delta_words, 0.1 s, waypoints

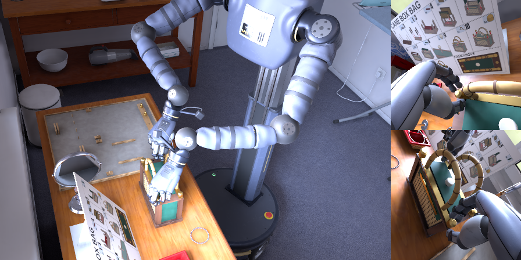R -21 1054 1038, -1 100 0, -49 0 -87, 21, tips 15 29 124, 24 65 126, 6 65 125, -10 40 64, -21 39 58. L -22 1053 839, 0 100 1, 58 0 82, 20, tips 16 -29 124, 24 -65 125, 7 -65 125, -10 -40 65, -22 -40 56. Base. Camera 1202, 6 67 74, 100 -9 0

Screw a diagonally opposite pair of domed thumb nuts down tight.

R near 1 ccw 3 tipright 1 open 1t500500500i500500500m500499500r500501502l500500502 L right 1 down 1 near 1 ccw 4 open 1t500500500i500500500m500500500r500500501l500500501 B500500500
